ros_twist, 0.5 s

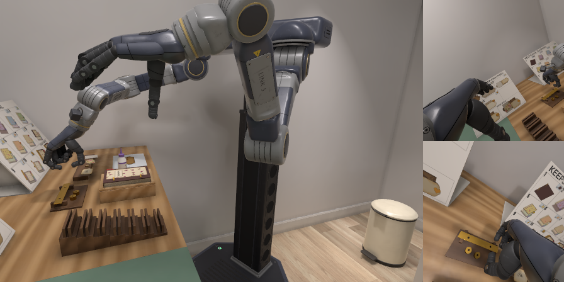R 595 -229 89, -7 10 -99, 83 -55 -12, 15, tips 17 26 106, 17 68 107, 7 44 74, -10 41 66, -22 39 59. L 599 177 338, 20 -45 -87, -73 52 -44, 96, tips 15 12 123, 21 -106 124, 4 -106 125, -13 -107 122, -28 -104 102. Base. Camera 781 568 371, -69 -67 -25, -70 71 2

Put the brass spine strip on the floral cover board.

right_twist: {linear: {x: 0.036, y: 0.001, z: -0.064}, angular: {x: -0.21, y: -0.22, z: 0.25}}
right_gripper: {position: 0.018}
right_thumb: {thumb_x: 0.000, thumb_y: 0.000, thumb_z: 0.000}
right_index: {index_x: 0.000, index_y: 0.000, index_z: 0.000}
right_middle: {middle_x: 0.000, middle_y: 0.000, middle_z: 0.000}
right_ring: {ring_x: 0.000, ring_y: 0.000, ring_z: 0.000}
right_little: {little_x: 0.000, little_y: 0.000, little_z: 0.000}
left_twist: {linear: {x: 0.000, y: 0.000, z: 0.000}, angular: {x: 0.00, y: 0.00, z: 0.00}}
left_gripper: {position: 0.096}
left_thumb: {thumb_x: 0.000, thumb_y: 0.000, thumb_z: 0.000}
left_index: {index_x: 0.000, index_y: 0.000, index_z: 0.000}
left_middle: {middle_x: 0.000, middle_y: 0.000, middle_z: 0.000}
left_ring: {ring_x: 0.000, ring_y: 0.000, ring_z: 0.000}
left_little: {little_x: 0.000, little_y: 0.000, little_z: 0.000}
cmd_vel: {linear: {x: 0.000, y: 0.000}, angular: {z: 0.000}}
